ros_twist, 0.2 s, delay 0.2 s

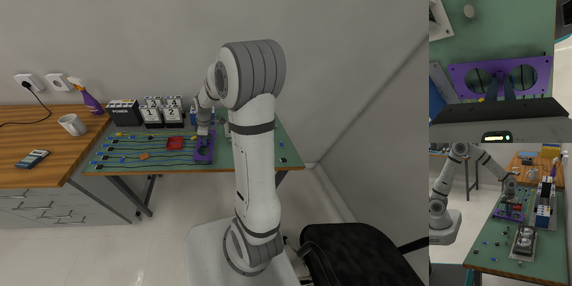R 527 51 49, 0 0 -100, -94 34 0, 13. Camera 1 131 590, 67 -17 -72, -24 -97 0

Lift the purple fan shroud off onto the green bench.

twist: {linear: {x: 0.000, y: 0.000, z: 0.000}, angular: {x: 0.00, y: 0.00, z: 0.00}}
gripper: {position: 0.060}
